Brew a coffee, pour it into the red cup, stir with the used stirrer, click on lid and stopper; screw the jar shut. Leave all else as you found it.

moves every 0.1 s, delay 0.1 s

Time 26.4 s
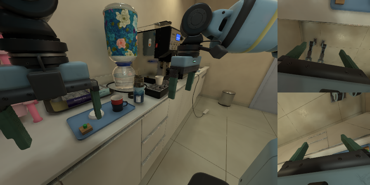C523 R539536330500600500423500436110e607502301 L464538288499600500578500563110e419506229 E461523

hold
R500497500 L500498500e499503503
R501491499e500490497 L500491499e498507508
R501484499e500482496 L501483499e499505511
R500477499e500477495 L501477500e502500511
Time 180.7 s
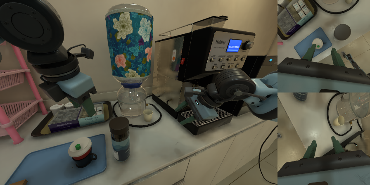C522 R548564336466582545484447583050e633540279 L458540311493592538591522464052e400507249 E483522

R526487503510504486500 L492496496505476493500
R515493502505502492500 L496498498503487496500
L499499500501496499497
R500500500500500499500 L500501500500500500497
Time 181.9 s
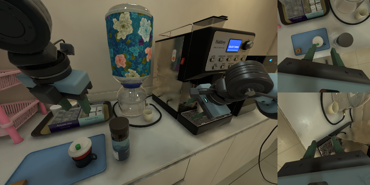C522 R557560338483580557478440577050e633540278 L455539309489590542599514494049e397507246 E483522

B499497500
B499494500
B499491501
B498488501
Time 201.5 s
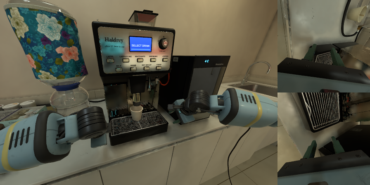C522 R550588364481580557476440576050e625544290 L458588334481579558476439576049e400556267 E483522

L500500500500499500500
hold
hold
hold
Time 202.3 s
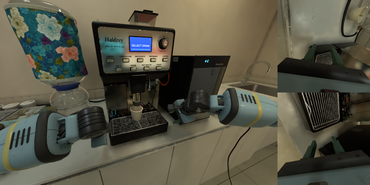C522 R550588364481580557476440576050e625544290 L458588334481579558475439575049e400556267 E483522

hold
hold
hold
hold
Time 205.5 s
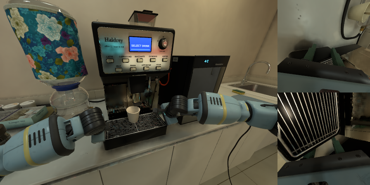C522 R532597369483580558476439576050e609544303 L448596343481580557477440576049e397563264 E483522

R451495476e471491516 L472496481
R451495476e469491515 L472495480501499499500
R451496476499498501500e467493515 L472496480
R451496476e465494514 L472497481
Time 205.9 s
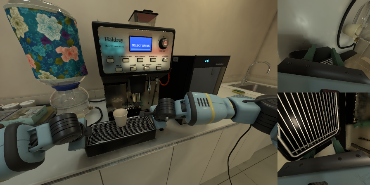C522 R515596362483580558475440576050e598542309 L431596334481580557476440576049e383563252 E483522

R452496475e463494513 L472496481501499499500
R452496475500499502500e461495512 L472495481501499499500
R451496475e460495511 L472496481
R452496477 L473497482
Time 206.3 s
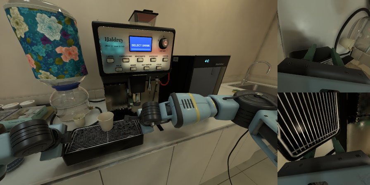C522 R499595354482580558475440576050e584540313 L415595326481580557476440576049e373562238 E483522

R454497479 L475498484
R461501484 L482501490
R468503490500499502500 L489504496
R474505495 L494506501500499499500
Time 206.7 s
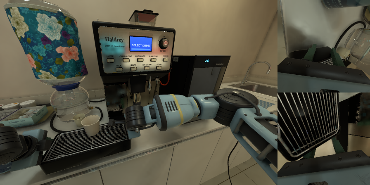C522 R487596349482580558474440575051e573540315 L403596321481580557475440576049e368563229 E483522

R476506497 L497507504
R478507498 L498508506
R481507498 L500508506e501500503
R487505497 L503504504
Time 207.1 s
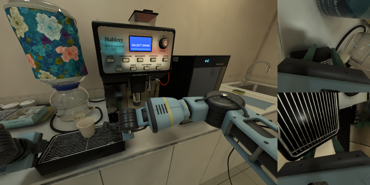C522 R480599351482580558474439575049e566543316 L397600322480580557475439576049e366564225 E483522

R493505497 L504501502
R496505498 L502501500
R499504499 L500500499
R502503500 L497499498
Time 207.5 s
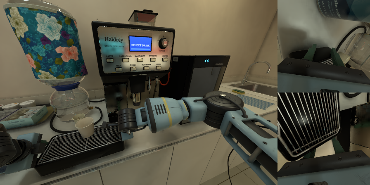C522 R480600350480580557474440575050e566543316 L396601322481580557475440576049e366564224 E483522

R506502501 L494498498
R509500503 L492499497
R509500504 L492500497
L495500498
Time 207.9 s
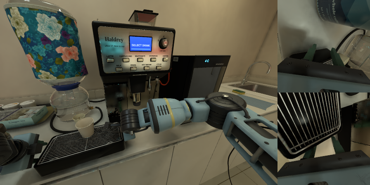C522 R483600351480579557475439575050e569543316 L393601321481580557474440576049e365563222 E483522

R502500500
hold
hold
hold
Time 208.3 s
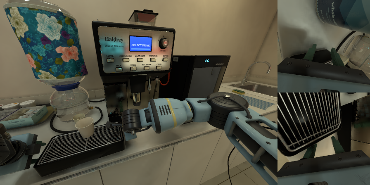C522 R483601351480579558475439575050e569543316 L393601321481580557474440576049e365563222 E483522

hold
hold
hold
hold
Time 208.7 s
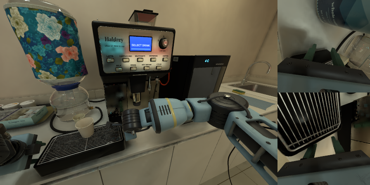C522 R483600351480579558475439575050e569543316 L393601321481580557474440576049e365563222 E483522

hold
R504495493e504494499 L501495492
R508489485500500500508e508490498 L503489483500500500509
R511482477e511486497 L506482475
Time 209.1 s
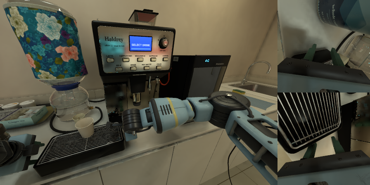C522 R485598348480579558475439575057e571541315 L393598317481580557474440576057e364562219 E483522

R511478472500500500511 L508477470500500500511
R512473468 L509472467
R513471466499500499508 L510471465500500500508
R513471466 L510471466
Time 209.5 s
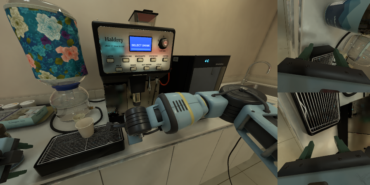C522 R490587335480579557474439575076e576534313 L397587303481579558474439575076e362558210 E483522

R511474469500500500504 L509474469500500500504
R509481476 L507480476
R506487484e503488496 L505487483e499491491
R503493492 L503493492
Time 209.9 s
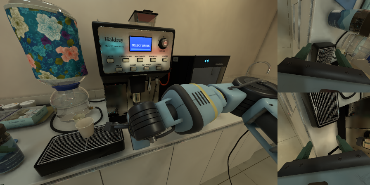C522 R494579324480579558475439575080e579529311 L400579292480579558475439575080e361554204 E483522

hold
hold
hold
L500500500
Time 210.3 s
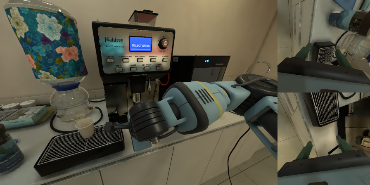C522 R494578323480579558474439575080e579528311 L400578292481579558475439575080e361554204 E483522

hold
hold
hold
hold
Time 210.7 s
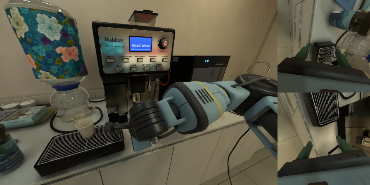C522 R494578324480579557474439575080e579528311 L400578292481579558475439575080e361554204 E483522

hold
hold
hold
hold
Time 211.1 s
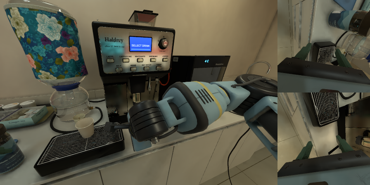C522 R494578324480579557474439575080e579528311 L400578292481579558475439575080e361554204 E483522

hold
hold
hold
hold
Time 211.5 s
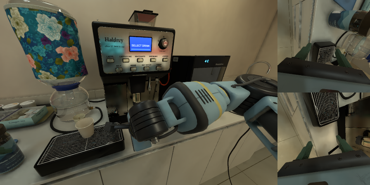C522 R494578324480579557474439575080e579528311 L400578292481579558475439575080e361554204 E483522

hold
hold
hold
hold
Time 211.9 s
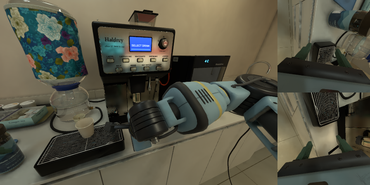C522 R494578324480579557474439575080e579528311 L400578292481579558475439575080e361554204 E483522

hold
hold
hold
hold
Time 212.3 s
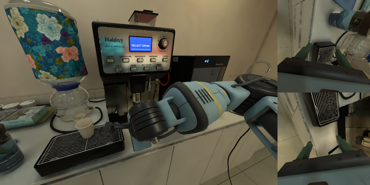C522 R494578324480579557474439575080e579528311 L400578292481579558475439575080e361554204 E483522

hold
hold
hold
hold
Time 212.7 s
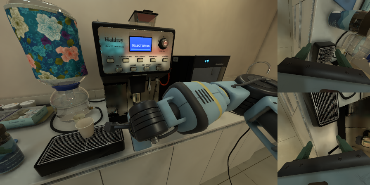C522 R494578324480579557474439575080e579528311 L400578292481579558475439575080e361554204 E483522

hold
hold
hold
hold
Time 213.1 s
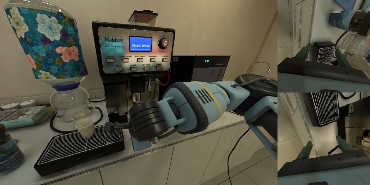C522 R494578324480579557474439575080e579528311 L400578292481579558475439575080e361554204 E483522

hold
hold
hold
hold
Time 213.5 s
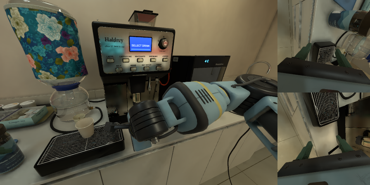C522 R494578324480579557474439575080e579528311 L400578292481579558475439575080e361554204 E483522

hold
hold
hold
hold
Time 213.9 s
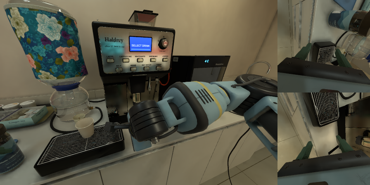C522 R494578324480579557474439575080e579528311 L400578292481579558475439575080e361554204 E483522

hold
hold
hold
hold
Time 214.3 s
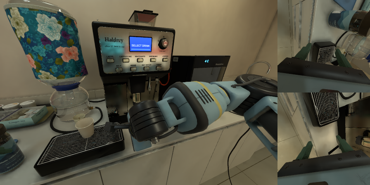C522 R494578324480579557474439575080e579528311 L400578292481579558475439575080e361554204 E483522

hold
hold
hold
hold
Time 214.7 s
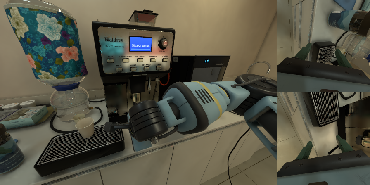C522 R494578324480579557474439575080e579528311 L400578292481579558475439575080e361554204 E483522

done
